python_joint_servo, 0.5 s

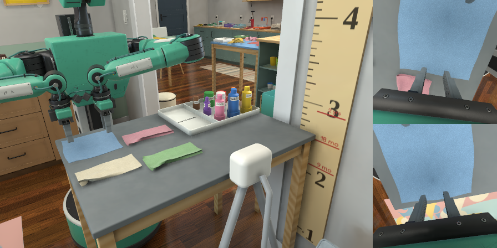R joints 87 56 -89 139 88 -91 -4, 380 -207 57, 0 0 -100, 100 -5 0, 36. L joints 98 9 -98 115 93 -81 13, 390 -67 57, 0 0 -100, -100 4 0, 36. Torso joints 515. Base. Camera 1374 -317 489, -77 49 -41, 55 83 -5
right.servo_j([1.525, 0.979, -1.548, 2.423, 1.540, -1.580, -0.073])
right.gripper.move(0.036)
left.servo_j([1.703, 0.156, -1.708, 2.014, 1.631, -1.409, 0.233])
left.gripper.move(0.036)
torso.move(0.515)
base.move(0.000, 0.000, 0.000)

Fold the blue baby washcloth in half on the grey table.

right.servo_j([1.454, 0.981, -1.592, 2.422, 1.440, -1.541, -0.072])
left.servo_j([1.651, 0.148, -1.758, 2.015, 1.563, -1.377, 0.248])
